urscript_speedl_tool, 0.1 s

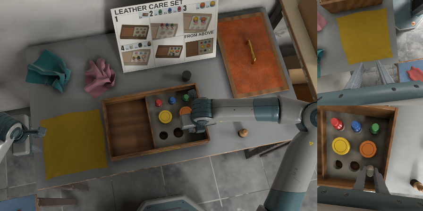R 153 1212 280, 0 100 0, 99 0 16, 24. L -438 1136 205, 0 100 0, 16 0 -99, 45. Base. Camera 1264, 1 95 30, 100 -1 0

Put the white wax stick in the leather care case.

speedl(in_tool([0.000, -0.001, 0.027, 0.00, 0.00, 0.00]), a=5) # right
rq_move(220) # right
speedl(in_tool([0.000, 0.000, 0.000, 0.00, 0.00, 0.00]), a=5) # left
rq_move(166) # left
set_base([0.000, 0.000, 0.00])
